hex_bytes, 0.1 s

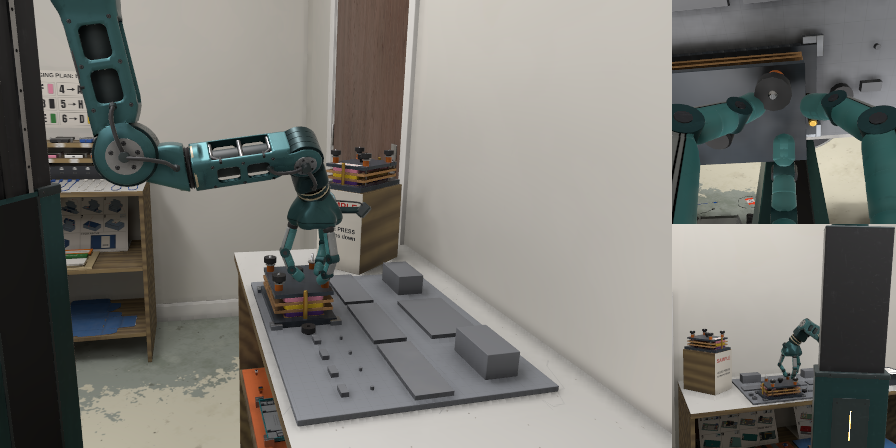R -31 325 939, 0 100 1, -34 1 -94, 32, tips 0 -25 152, 20 12 152, -21 12 153. Base. Camera 425, 1 24 97, 100 -3 0

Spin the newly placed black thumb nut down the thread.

8587EC7FA800800800C8B80080080080F80A801800800800800800800
